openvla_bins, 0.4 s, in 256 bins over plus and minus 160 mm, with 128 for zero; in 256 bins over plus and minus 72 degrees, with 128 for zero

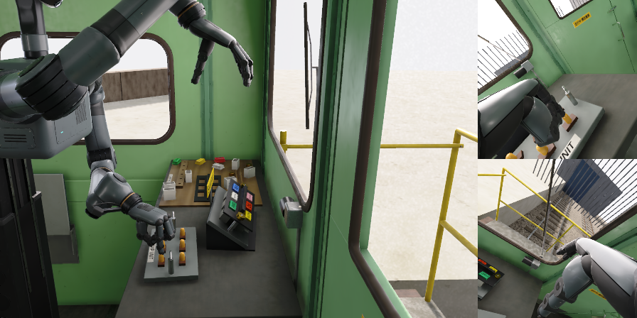R -41 -184 938, -1 95 31, 100 3 -5, 96, tips 17 -13 122, 29 106 123, 6 107 125, -18 107 121. L -210 244 1111, 29 95 12, -89 22 40, 0, tips 24 -43 81, 24 -48 124, 6 -44 75, -13 -40 67. Base. Camera 639, 1 -95 -31

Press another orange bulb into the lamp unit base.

128 128 128 128 128 128 255 128 128 128 128 128 128 128 128 128 128 128 128 125 101 142 128 127 128 0 128 128 128 128 128 128 128 128 128 128 128 128 128 128 128
